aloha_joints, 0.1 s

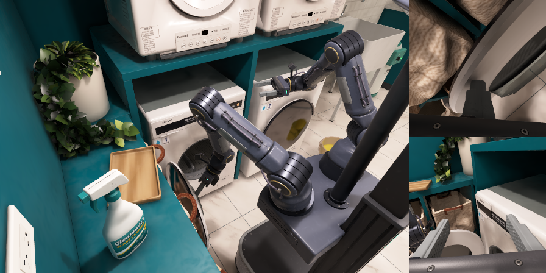R joints -49 46 -68 118 -69 -90 42, 489 -34 989, 43 89 -14, 90 -43 -1, 80. L joints 19 54 2 121 -104 56 119, 349 374 649, 0 58 -82, 57 -67 -47, 0. Torso joints 417. Camera -231 692 1547, 65 -39 -65, -51 -86 1
[0.328, 0.948, 0.037, 2.110, -1.816, 0.974, 2.076, 0.00, -0.847, 0.794, -1.184, 2.053, -1.205, -1.574, 0.733, 0.72, 0.417]

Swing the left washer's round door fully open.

[0.293, 0.913, 0.056, 2.136, -1.767, 1.009, 2.099, 0.00, -0.846, 0.794, -1.184, 2.053, -1.205, -1.575, 0.732, 0.72, 0.418]
